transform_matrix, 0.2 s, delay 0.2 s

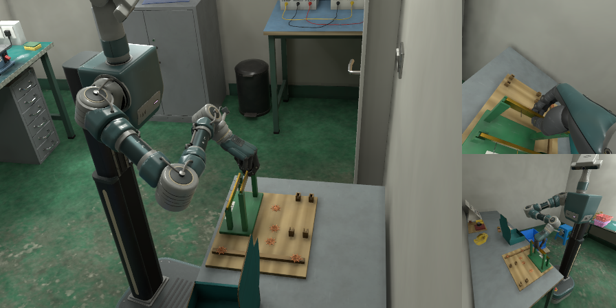R 411 59 970, 7 -4 -100, 100 6 7, 1, tips 15 37 124, 23 52 125, 6 54 125, -10 43 56, -22 42 50. Base. Camera 956 -1072 1938, -38 72 -58, 91 40 -10
matrix: -0.062 0.996 0.071 0.411 0.997 0.065 -0.045 0.059 -0.049 0.068 -0.996 0.970; gripper: 0.001; thumb: 0.015 0.037 0.124; index: 0.023 0.052 0.125; middle: 0.006 0.054 0.125; ring: -0.010 0.043 0.056; little: -0.022 0.042 0.050
base: 0.000 0.000 0.000

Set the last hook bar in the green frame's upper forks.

matrix: -0.104 0.993 0.049 0.411 0.994 0.105 -0.028 0.059 -0.033 0.046 -0.998 0.981; gripper: 0.006; thumb: 0.014 0.034 0.125; index: 0.022 0.055 0.126; middle: 0.006 0.057 0.126; ring: -0.010 0.043 0.055; little: -0.021 0.041 0.051
